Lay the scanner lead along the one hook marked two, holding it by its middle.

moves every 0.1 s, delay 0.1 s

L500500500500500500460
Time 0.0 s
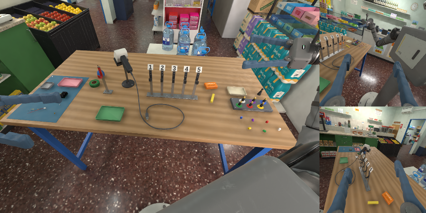C548 R579561374415518549542469585124e615610288 L433563298598519510513489401124e374611233

L502502501500500500460
L505504503500500501460
L512510506500499502500
L519516510500499504460
L527524515500498506460
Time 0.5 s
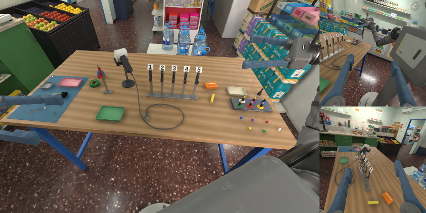C548 R579561374415518549542469585124e615610288 L435565299597520511513490401084e375612234

L534530519500498508460
L540536522500498509460e514509513
L544538524500497510460e517510516
L546540525500497510473
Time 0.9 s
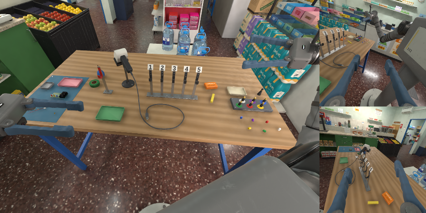C548 R579561374415518549542469585124e615610288 L447575305595529512516491402049e379615238

L546540525500497511500
L545540525500497510500
L545540525500497510500e520507520
L545540525500497510500e523507521
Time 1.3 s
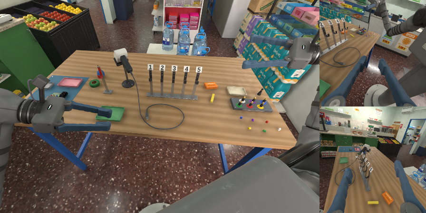C548 R579561374415518549542469585124e615610288 L463589314591540515519493402036e385617244

L546540525500497511500e524506522
L545540526500496511500e524505523
L545540526500496511500e526504523
L545540526500496510500
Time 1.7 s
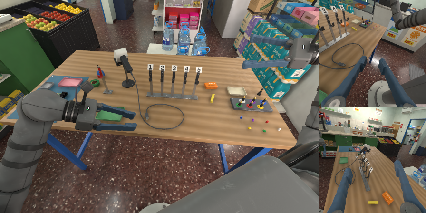C548 R579561374415518549542469585124e615610288 L479603323585551517523495403036e394619252

L545540525500497510500
L545540525500497510500
L544539524500497510500
L540536522500497509500e532501521
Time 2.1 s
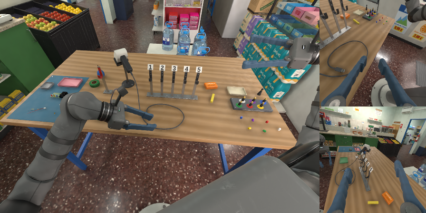C548 R579561374415518549542469585124e615610288 L495617331578560519526497403036e404619260

L534530519500497508500e530501517
L525523515500498506500
L517516510500498505500
L510509506
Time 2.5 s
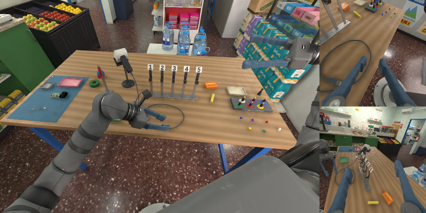C548 R579561374415518549542469585124e615610288 L506626338572567521528499404036e412619266

hold
hold
hold
L500501500500500500488
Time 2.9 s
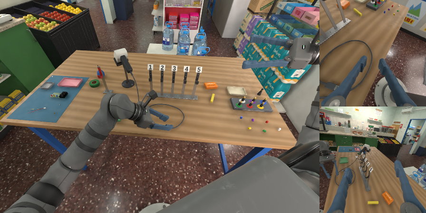C548 R579561374415518549542469585124e615610288 L508628339570568522529500404036e413619266

L501504501
L503509501
L507516503
L509521504
L509522504
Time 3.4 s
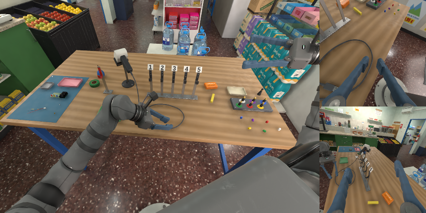C548 R579561374415518549542469585124e615610288 L509632339570568521529500404024e415620266

L506520502
L503516501
L501513500
hold
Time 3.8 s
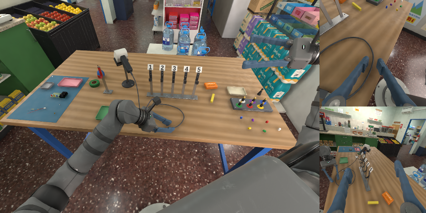C548 R579561374415518549542469585124e615610288 L511638340570568521529500404024e417622264

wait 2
L501504500500500500490
L501504500500500500490
L501504500500500500490
hold
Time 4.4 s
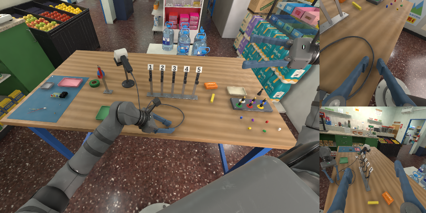C548 R579561374415518549542469585124e615610288 L511639340570568522529500404024e417622264

L500504500499500501490
L501503500500500500493
L501503500500500500493e504503498
L501503500500500500500
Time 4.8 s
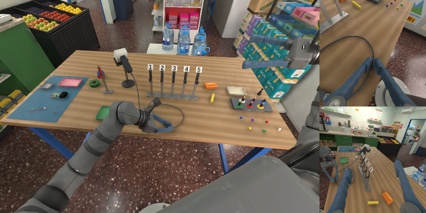C548 R579561374415518549542469585124e615610288 L511639340570568522529500404004e417622264

L501503499499500500495
hold
hold
hold
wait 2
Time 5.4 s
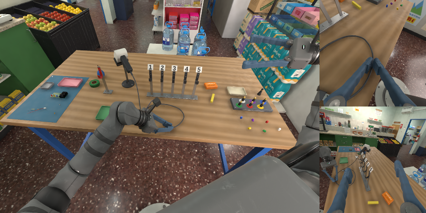C548 R579561374415518549542469585124e615610288 L511639340570568521529500404001e418623263

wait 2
L500499501
L498494502
L496484504500499501500
L493473506
L489463509500498501500
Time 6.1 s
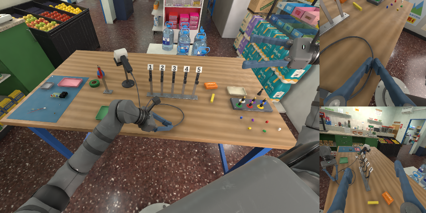C548 R579561374415518549542469585124e615610288 L510636341570568522530500405001e417622264

L485456512e491479520
L481452516500498500500e490475522
L478452519500498500500e490472522
L474453523500498501500e487469523
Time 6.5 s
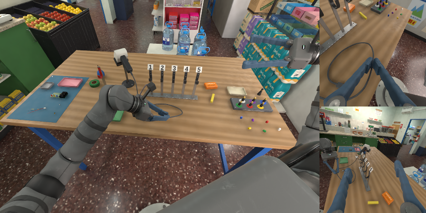C548 R579561374415518549542469585124e615610288 L504619346569569524532500405001e413613272

L470456526499497501500e487467522
L465459530499497501500e486466520
L462463532499497501500e486467518
L460468534500497501500
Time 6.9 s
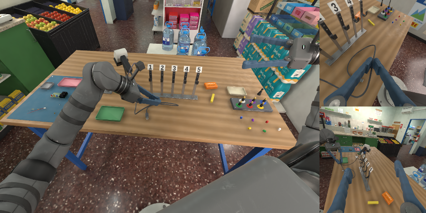C548 R579561374415518549542469585124e615610288 L494606354567569525535500406001e409604278

L461473533500497501500
L465479530500497501500
L471484525500497501500
L480489517
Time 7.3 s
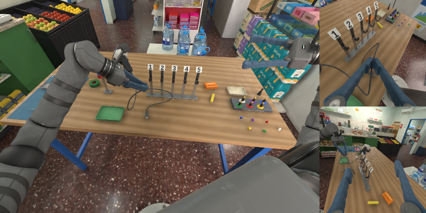C548 R579561374415518549542469585124e615610288 L480597366566570527538500408001e404591284

L487493511
L493496506
hold
hold
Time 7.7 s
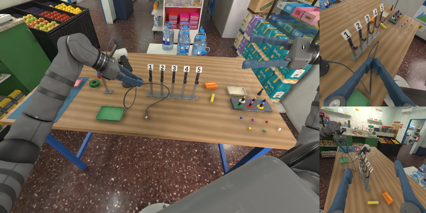C548 R579561374415518549542469585124e615610288 L477595369565571527539500408001e403588285

hold
hold
L501500502500498500500
L502500506500497500500
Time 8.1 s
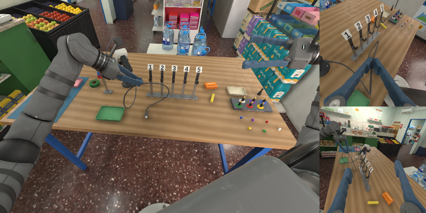C548 R579561374415518549542469585124e615610288 L477595369565571528540500408001e403589285

L505499513500495500500
L507499519500493500500
L508498524500490500500e518498509
L508498526500489501500
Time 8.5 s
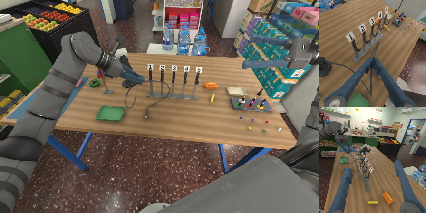C548 R579561374415518549542469585124e615610288 L479594375563571533546500411001e407588287

L509498526500489500500
L508498524501490500500
L506499519501492500500
L504498513501494500500
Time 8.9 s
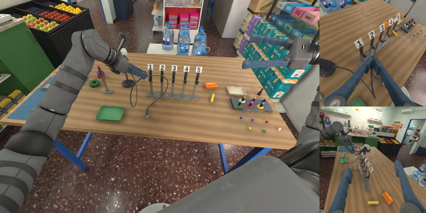C548 R579561374415518549542469585124e615610288 L482594383559571540556500417001e413586290

L502499507e501495502
Le499496501
L500500501
hold
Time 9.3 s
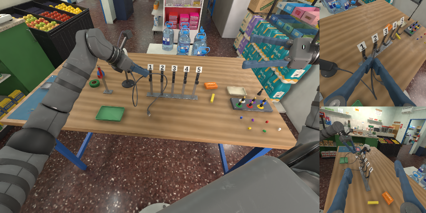C548 R579561374415518549542469585124e615610288 L482594385557571542559500419001e413585290

hold
hold
hold
hold
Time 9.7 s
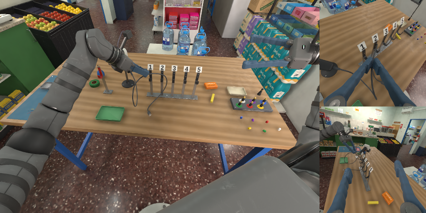C548 R579561374415518549542469585124e615610288 L482594385557570542559500419001e413585290

hold
hold
hold
hold
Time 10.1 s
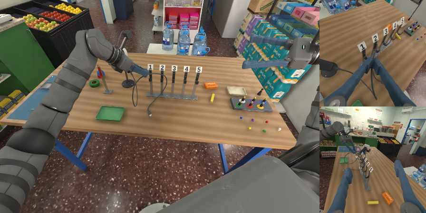C548 R579561374415518549542469585124e615610288 L482594385557570542559500419001e413585290

hold
hold
hold
hold
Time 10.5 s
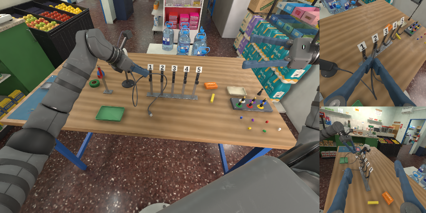C548 R579561374415518549542469585124e615610288 L482594385557570542559500419001e413585290

hold
hold
hold
hold
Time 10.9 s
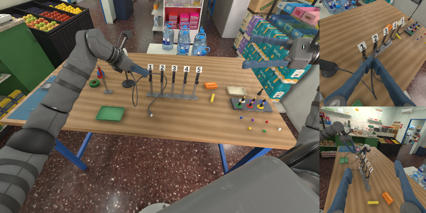C548 R579561374415518549542469585124e615610288 L482594385557570542559500419001e413585290

hold
L501504500
L502508500500499500500
L504516500
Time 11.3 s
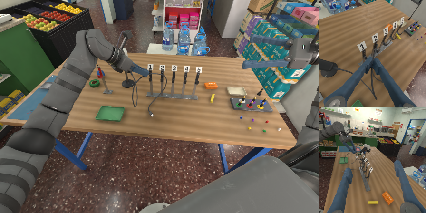C548 R579561374415518549542469585124e615610288 L482594385557570542559500419001e413585290

L506521500500498500500
L509525500500497500500e500512495
L512526500500496500500e501513494
L515525499501495499500e504514494
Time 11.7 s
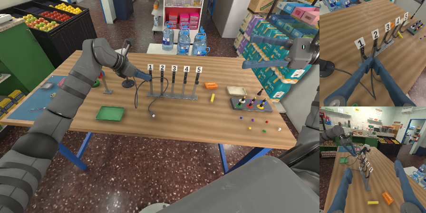C548 R579561374415518549542469585124e615610288 L485602385556570544561500421001e414590288

L516523500501495499500e505514495
L514517500501496499500e503509496
L510512500e501504498
L505506500500498500500e499501499
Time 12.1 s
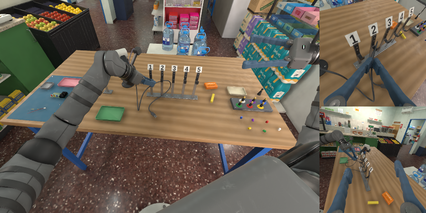C548 R579561374415518549542469585124e615610288 L490609385554569547565500424001e415593287

hold
L501501500
hold
hold
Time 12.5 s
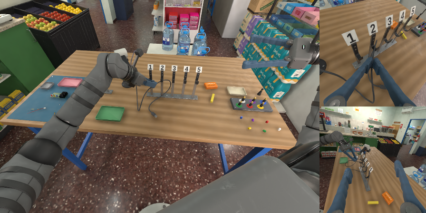C548 R579561374415518549542469585124e615610288 L491610385554570547566500425001e415593287

hold
L500500500500500500518
hold
hold
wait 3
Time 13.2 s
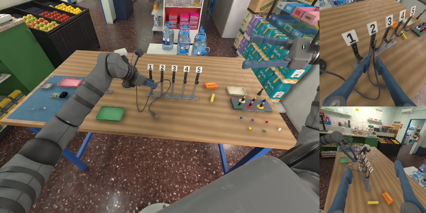C548 R579561374415518549542469585124e615610288 L491610385554570547566500425019e415593287

L499499499
L498496497
L495492494
L491484489
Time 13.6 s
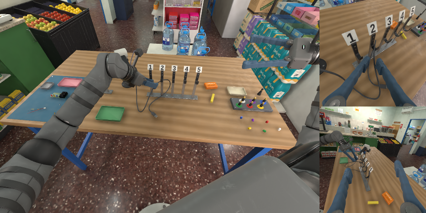C548 R579561374415518549542469585124e615610288 L490609384554570548566500425019e414593287

L487478484500500500540
L484473479500501500540
L480472475500501500540
L476470469500501500540
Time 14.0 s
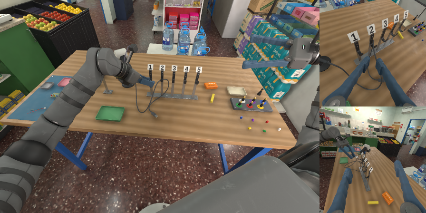C548 R579561374415518549542469585124e615610288 L485600378554569548566501425030e406591285

L472470465499500500540
L473473466e469495486
L477477470
L483484478
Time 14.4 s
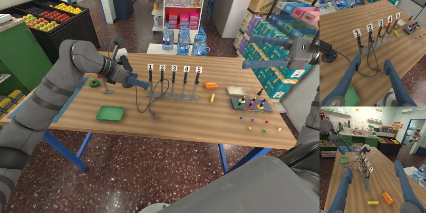C548 R579561374415518549542469585124e615610288 L477592368554569548566501425070e397589281

L489489486
L494495493
hold
hold
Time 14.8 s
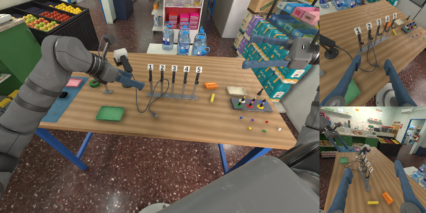C548 R579561374415518549542469585124e615610288 L473588363554570548566500425070e392588279

L500500500
hold
hold
hold
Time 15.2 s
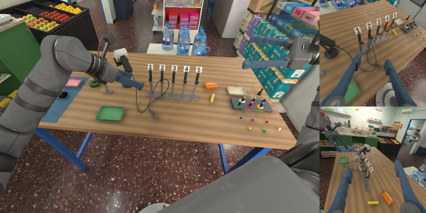C548 R579561374415518549542469585124e615610288 L473588363554570547566500425070e392588279

hold
hold
hold
hold
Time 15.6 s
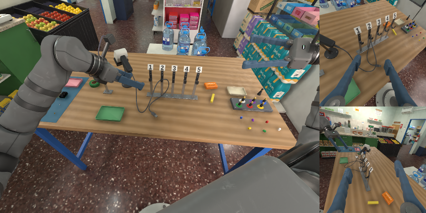C548 R579561374415518549542469585124e615610288 L473588363554570547566500425070e392588279

done
